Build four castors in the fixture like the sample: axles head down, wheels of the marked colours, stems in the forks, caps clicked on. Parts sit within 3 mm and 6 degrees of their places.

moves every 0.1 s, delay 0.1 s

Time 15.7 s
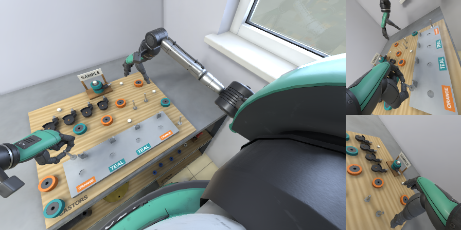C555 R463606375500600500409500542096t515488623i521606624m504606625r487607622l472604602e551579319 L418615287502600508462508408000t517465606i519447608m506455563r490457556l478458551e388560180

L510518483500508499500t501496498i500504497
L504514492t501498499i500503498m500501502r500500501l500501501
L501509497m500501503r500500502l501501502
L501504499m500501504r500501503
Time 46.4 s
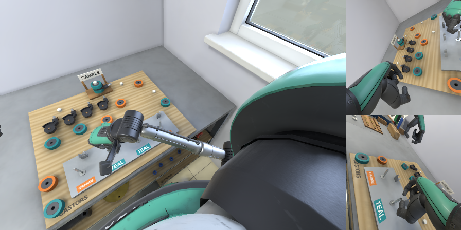C555 R446620296492600502403492524009t518529606i519561608m506544565r490541557l478541553e552603282 L369602287500600500475500403012t517472607i517434608m507456574r490460566l478461559e385554186

R469480519500489498500m500500506l501499504
R470487520500489499500r500500502l501499504
R477493515500492499500r500500502l500501503
R486497509500496500500r500500502l500500502e488492514
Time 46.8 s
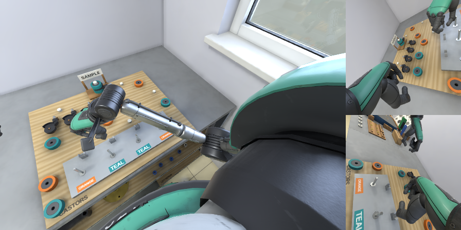C555 R436611302494600501401494511011t518528606i518565607m506544572r490540562l479539557e537599293 L369602287500600500475500403012t517472607i517434608m507456574r490460566l478461559e385554186

R494499504500498500500m500500501r500500502
Rr500500502
hold
hold
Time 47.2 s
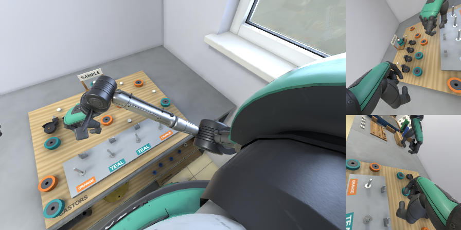C555 R431610306496600501400495505011t518528606i518565607m506544574r490540565l478539559e534597297 L369602287500600500475500403012t517472607i517434608m507456574r490460566l478461559e385554186

hold
Rt500497504i499504506m500500504
Rt500487514i500517516m499502521
Rt500474518i500531517m498523542
Rt500469513i506533510m500555545
Rt499472504i505523501m501554530
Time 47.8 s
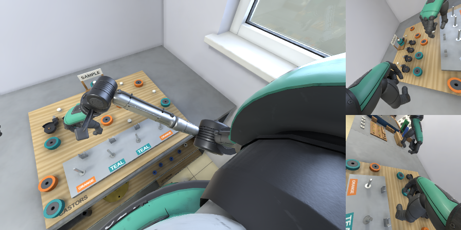C555 R431610306495600501400495505033t518517619i517583623m505546596r490540566l478539559e534597296 L369602287500600500475500403012t517472607i517434608m507456574r490460566l478461559e385554186

Rt498483499i506509499m502537511
Rt497492498i503503499m501519500
Rt498497499m500509499
hold
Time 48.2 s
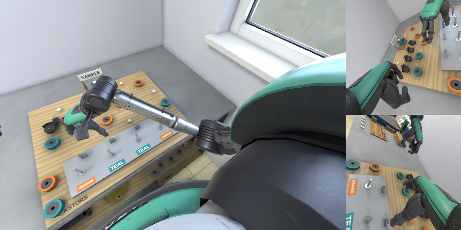C555 R431610306495600501400495505096t516489623i523604625m506601626r490540566l478539559e534597296 L369602287500600500475500403012t517472607i517434608m507456574r490460566l478461559e385554186

Rt500501501i500499501m500500499
R498500501500499500500t500512502i500494501m500493500
R494500504500498500500t500517501i500488500m500488500
R484502510500494499500i500488500m500487501e488488515
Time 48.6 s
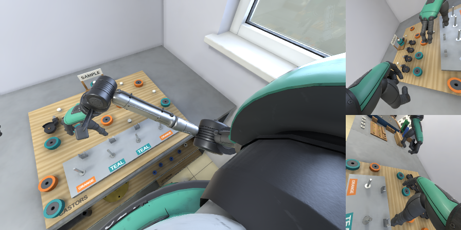C555 R431610306495600501400495505096t515491624i524602625m506604625r490540566l478539559e534597297 L369602287500600500475500403012t517472607i517434608m507456574r490460566l478461559e385554186

R472504518500490499500t500510499i500490499m500488500e479478526
R463509524500487498500t500505500i500495500m500489500e471469532
R458515527500486498500t500504500i500494500m500495500e465464529
R460523527501487499500t500503500i500498500m501500500e462469515
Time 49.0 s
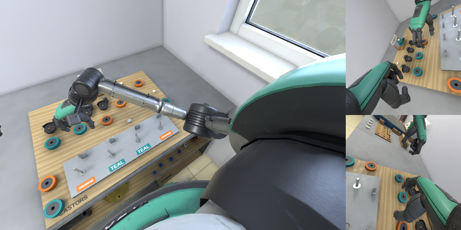C555 R418613314498600500401498489065t515507624i524588625m506587625r490540566l478539559e525588306 L369602287500600500475500403012t517472607i517434608m507456574r490460566l478461559e385554186

R465530524501488500500t500507500i500497500m500500499r500500499l500500499
R476532515500491500500t500501500i500499500m500499500r500500501l501500500
R487527508m500497500
R495519504501499501500i500499500r500500501
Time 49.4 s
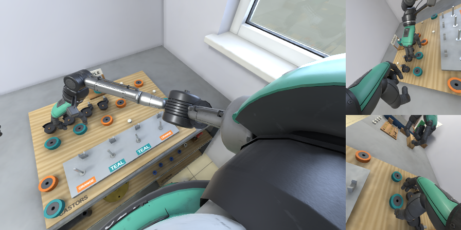C555 R406625322501600499404500473059t515512624i524585625m506586625r490540566l479539559e509577308 L369602287500600500475500403012t517472607i517434608m507456574r490460566l478461559e385554186

R499511502t500498500
hold
R500501499500500500500
hold
